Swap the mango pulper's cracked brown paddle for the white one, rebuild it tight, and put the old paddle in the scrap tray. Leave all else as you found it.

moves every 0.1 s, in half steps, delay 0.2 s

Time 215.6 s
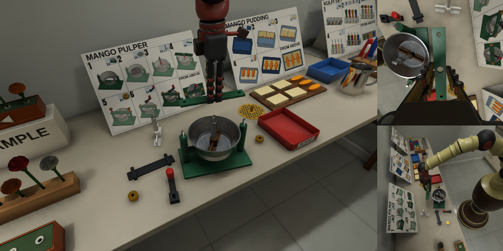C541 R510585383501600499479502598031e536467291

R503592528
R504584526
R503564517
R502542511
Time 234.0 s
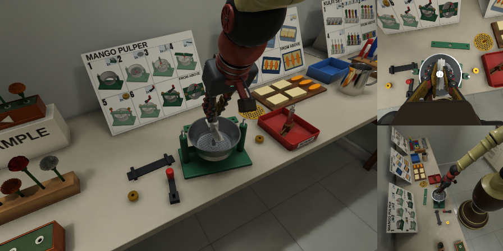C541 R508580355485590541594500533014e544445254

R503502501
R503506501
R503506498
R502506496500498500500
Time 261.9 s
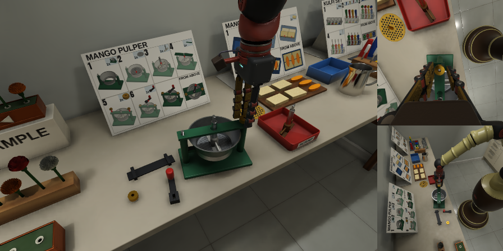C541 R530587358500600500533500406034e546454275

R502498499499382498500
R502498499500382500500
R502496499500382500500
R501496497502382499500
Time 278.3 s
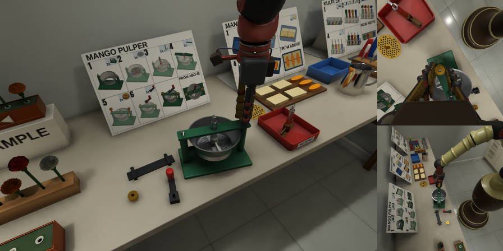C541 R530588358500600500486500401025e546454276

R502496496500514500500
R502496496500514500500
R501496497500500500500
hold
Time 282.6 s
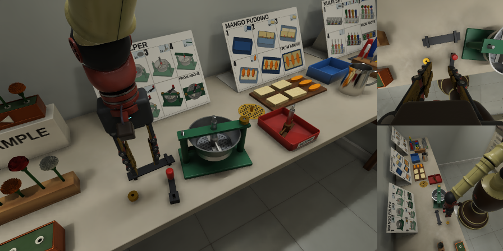C541 R462594326501600500592499539042e516456264

R464556480501458502500
R477536486501470502500
R490516495501484502500
hold
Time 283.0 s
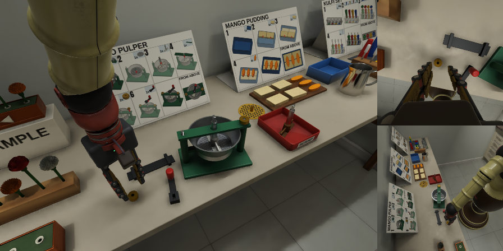C541 R452609321501600500572499570042e506465267

hold
hold
hold
hold
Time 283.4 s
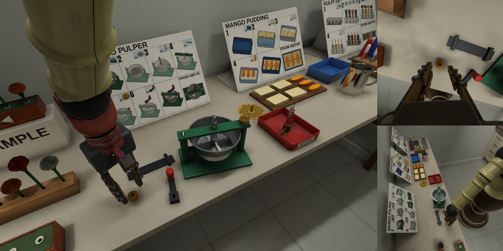C541 R452610321500600500568499573042e504467268

hold
R504496500
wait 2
R502496499
hold
R500504500500496500500
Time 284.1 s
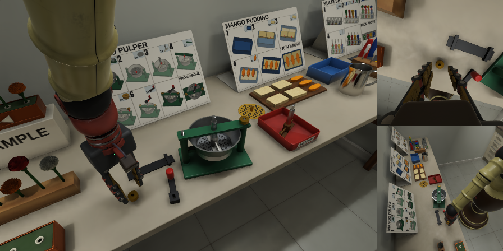C541 R452610321500600500568500573042e504467268

R499518503498486501500
R499528503498484501500
R499530503
R500526500
R503518498501498502500
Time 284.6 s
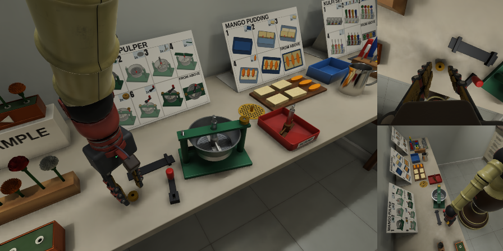C541 R451614322500600499563500578042e503469270

R505510497501498502476
R503502498
hold
R502498499
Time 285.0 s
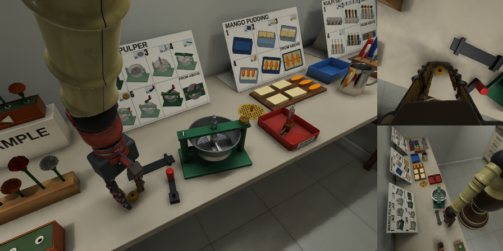C541 R451619322500600500561501579042e502472271

hold
hold
hold
hold
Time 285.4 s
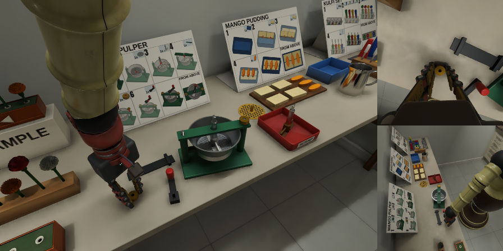C541 R451620322500600500562500579026e501472271

hold
R503472498500500500490
R506446501500496500500
R515420509500474500500
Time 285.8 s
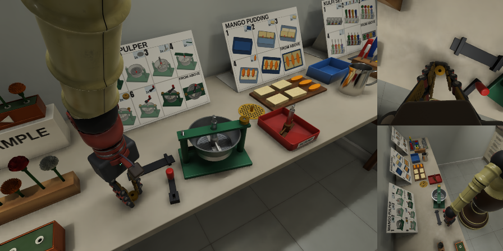C541 R451620322500600500562500579025e501472271

R527410516500450500500
R534400524500432500500
R538398528501420497500
R543402532501410497500
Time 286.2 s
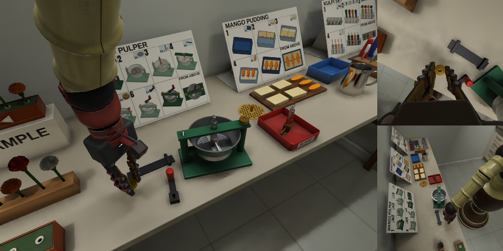C541 R454605324499600500545500589025e508464267

R546412533501404497500
R549432533500400500500
R547452534500398500500
R548474536502398499500
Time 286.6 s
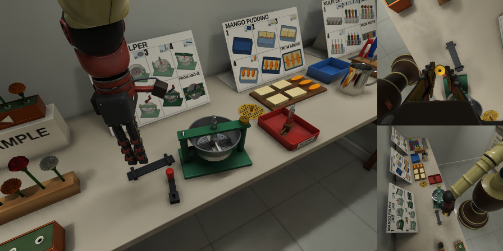C541 R462585331500600500482500598025e517454264

R551490537501400497500
R556496538502402499500
R561496542502404499500
R560496540502416499500
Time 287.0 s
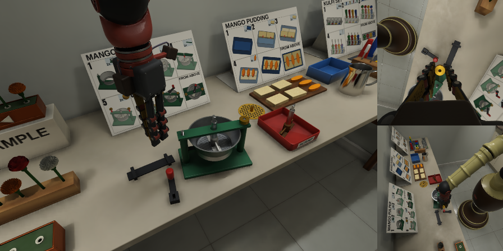C541 R472579338500600499419500559025e523453265

R552500534500432500500
R535512523500456500500
R520522513502476499500
R509516504502490499500
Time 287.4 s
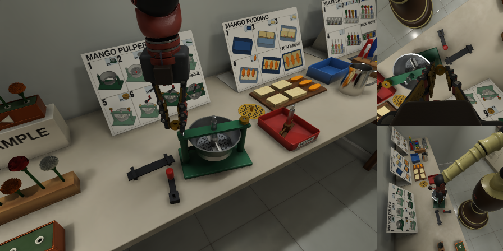C541 R484579347500600499400500500025e527453270

hold
R503496498
hold
hold
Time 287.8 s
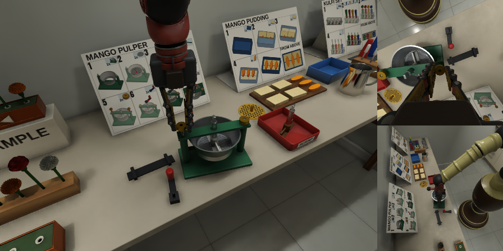C541 R486583349500600500401500489025e527455271

hold
R502498499
R502502499
R503506501
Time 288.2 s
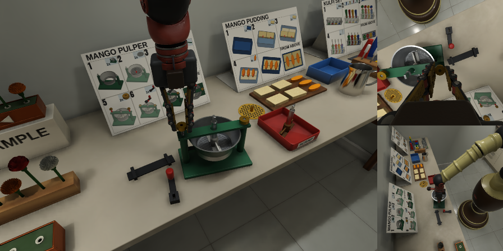C541 R487583349500600500401500489025e527455272

R503508501
R503508501
R503508498
R503506498
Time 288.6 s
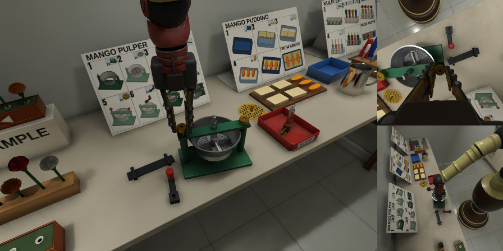C541 R487585350500600500401500489025e527456273

R503506498
R502504499
R502502499501498502500
hold
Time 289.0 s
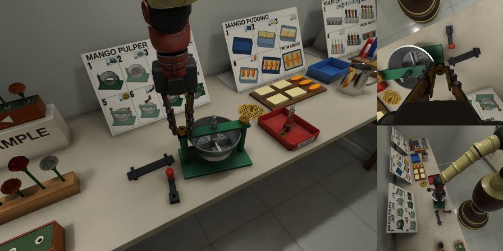C541 R487587350500600500401500489025e527457273

hold
R502500499500550500504
R503498498500598500500
R503498498499614503500
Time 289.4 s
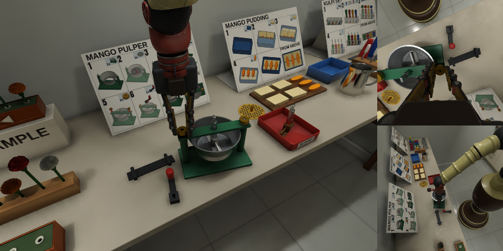C541 R487587350500600500401500488025e527457273

R503498498499616503500
R505498497498618501500
R505498497500618500500
R505498497500616500500
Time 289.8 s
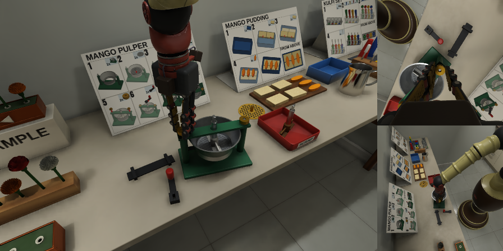C541 R487587350500600500422500562025e527457273

R504498495499616503500
R504498495499616503500
R504498495498616501500
R503498493498616501500
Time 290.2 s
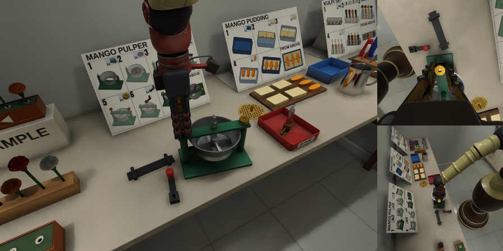C541 R487587350500600500498500600025e527457273

R503498493498616501500
R501498494498616501500
R501498494498616501500
R501498494498616501500
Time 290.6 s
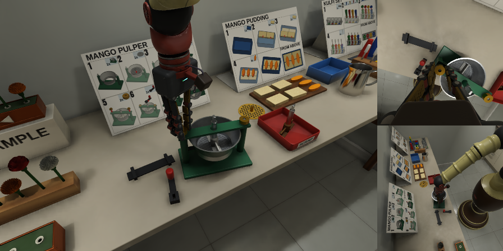C541 R487587349500600501576500565025e527456273

R501498494498616501500
R500498496499616503500
R500498496499616503500
R500498496498616504500
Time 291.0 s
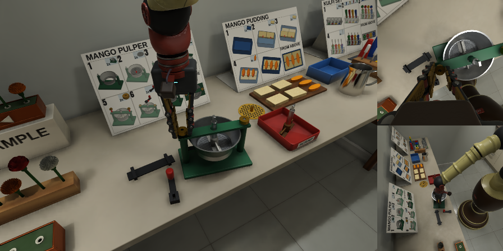C541 R487587349501600501599500484025e527456273

R501498497498616504500
R499498498499616503500
R499498498500616500500
R499498498498616501500
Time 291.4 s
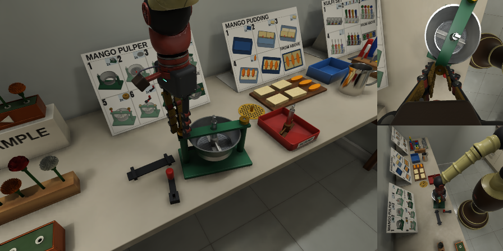C541 R487587349500600500551500414025e527457273

R499498498499616503500
R502498499499616503500
R502498499498608501514
R502498499500568500509
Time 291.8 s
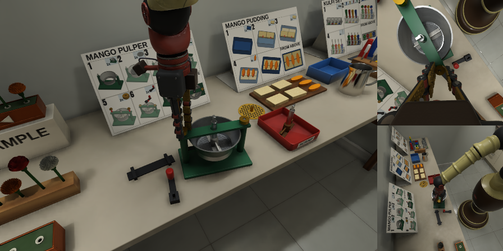C541 R487587349500600500467500406025e527457273

R501498497500524500500
hold
R502498499
hold
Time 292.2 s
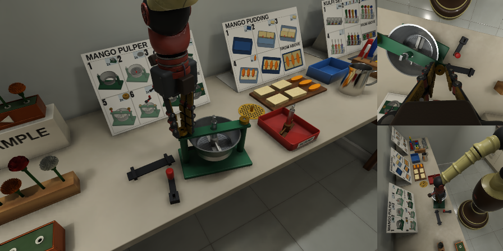C541 R486588349500600500424500435028e526457273

R504496500501492502500
R504496500501452502500
R503496498500406500500
R502496499500386500500
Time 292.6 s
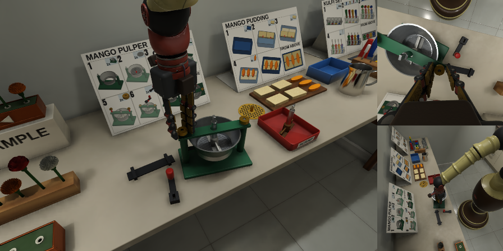C541 R486588350500600500426500433034e527457273

R502496499500382500500
R503496498502382499500
R503496498502382499500
R503496498500382500500
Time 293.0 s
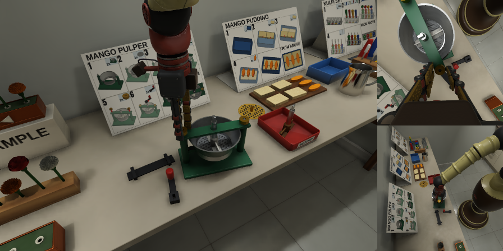C541 R486588350500600500494500400034e527457273

R502496499500382500500
R503496501500382500500
R503496498500382500500
R503496498500382500500
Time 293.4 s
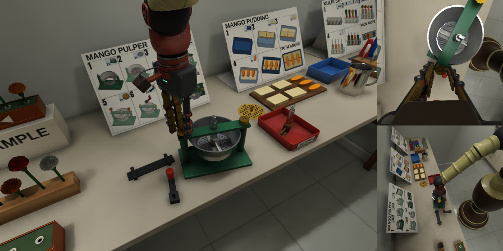C541 R486588349500600500574500433034e527457273

R503496498502382499500
R502496499502382499500
R502496499500382500500
R503496498500382500500
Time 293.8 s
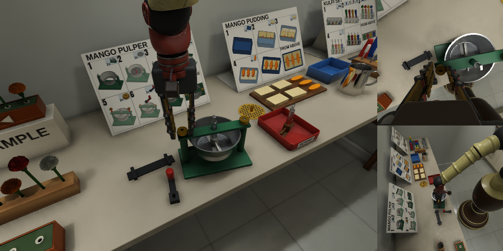C541 R487588349500600500599500515034e527457273

R504496500500382500500
R503496498500382500500
R502496499500382500500
R502496499502382499500
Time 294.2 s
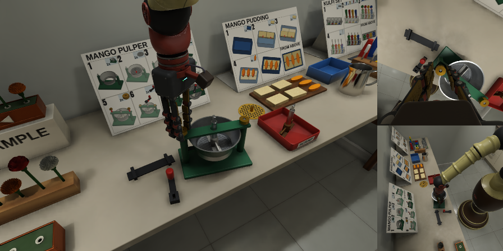C541 R487587349500600500550500586034e527457273

R502496499503382501496
R503496498501382502500
R505496497500392500488
R503496498500432500500
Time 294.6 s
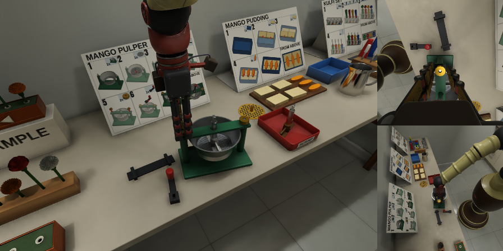C541 R486587349500600500465500594034e527457273

R502496499
R502496499500496500500
hold
hold
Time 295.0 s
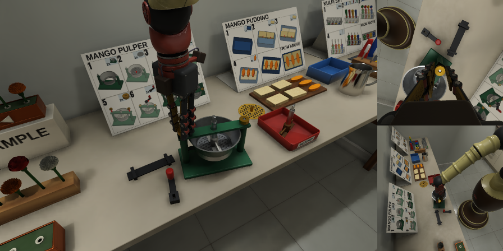C541 R487587349500600500423500563027e527457273

R503496498500502500494
hold
hold
hold
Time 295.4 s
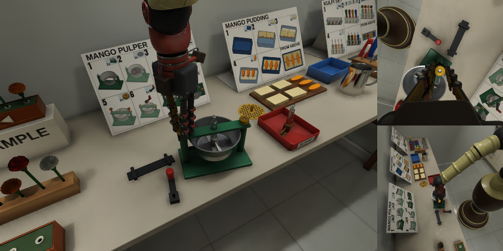C541 R487587349500600500423500563026e527457273

hold
hold
hold
R503496498500548500500
R503496498500598500500
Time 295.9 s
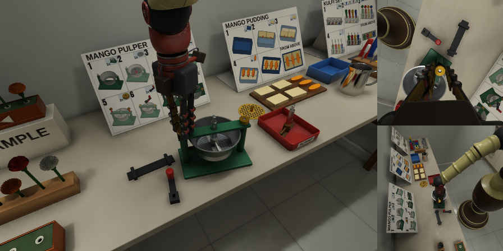C541 R487587349500600500423500563026e527457273

R503496498500616500500
R503496498500618500500
R503496498498620501500
R504496495498618501500
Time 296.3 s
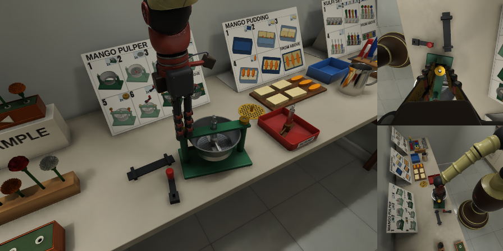C541 R486587350500600500469500595026e527457273

R504496495498618501500
R502496496498618501500
R502496496498620501500
R501496494498620501500
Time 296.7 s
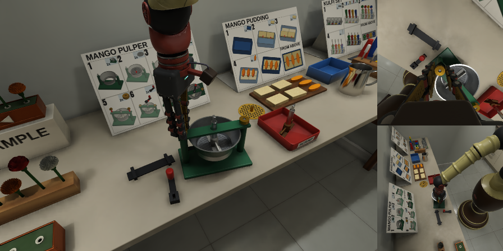C541 R487587350500600500555500584026e527457273

R501496494498618501500
R500496496498618501500
R500496496499618503500
R500496496499618503500
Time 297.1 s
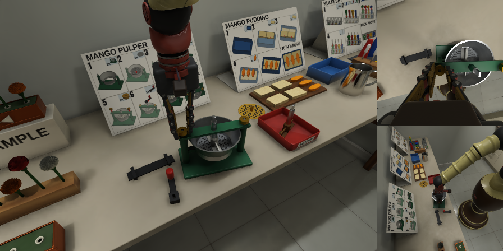C541 R487587350500600500599500510026e527457273

R500496496499620503500
R501496497498620501500
R499496498498618501500
R499496498501618502500
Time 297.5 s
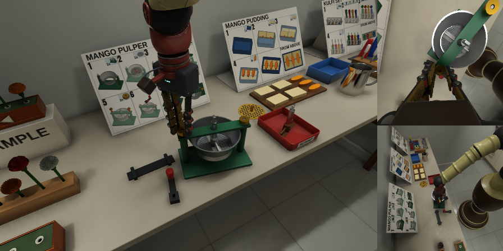C541 R487587349500600500571500429026e527457273

R499496498501618502500
R501496497499618503500
R502496499499620503500
R502496499498612501515
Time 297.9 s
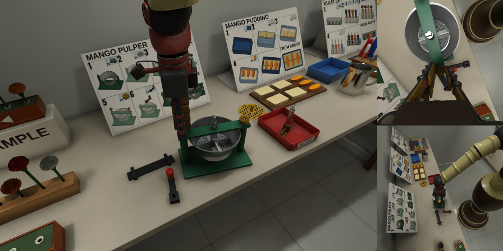C541 R487587349500600500490500400025e527457273

R502496499500568500508
R502496499500524500500
hold
hold
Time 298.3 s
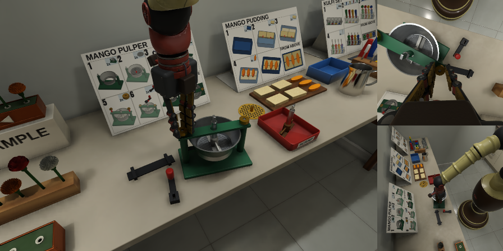C541 R487587349500600500426500433025e527457273

hold
R503498498500492500500
R503498498500450500500
R502496499500406500500
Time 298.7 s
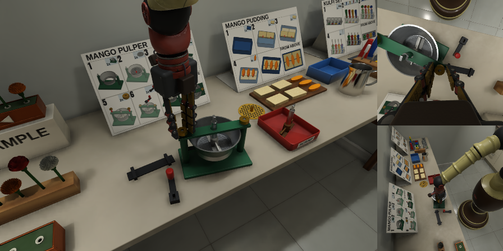C541 R487587349500600500424500435034e527457273

R502496499500386500500
R503496498500382500500
R503496498500382500500
R502496499501382502500
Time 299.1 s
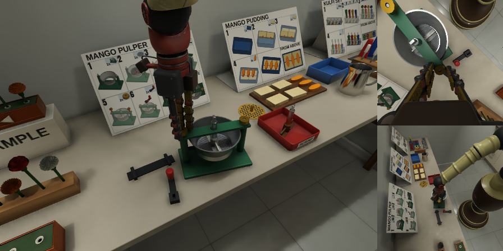C541 R487587349500600500473500404034e527457273

R502496499501382502500
R504498500500382500500
R504498500502382499500
R503496498502382499500
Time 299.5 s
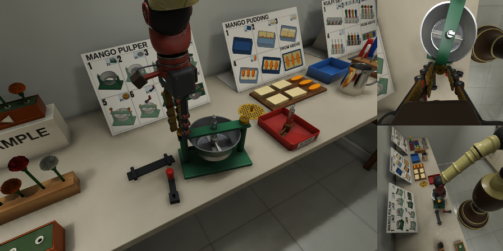C541 R487587349499600500558500418034e527457273

R502496496500382500500
R502496499500382500500
R503498501500382500500
R503496501502382499500
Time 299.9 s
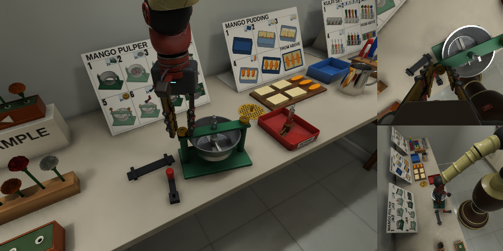C541 R487587349500600500600500493034e527457273

R503496498502382499500
R502496496500382500500
R503498498500384500500
R503496501502384499500
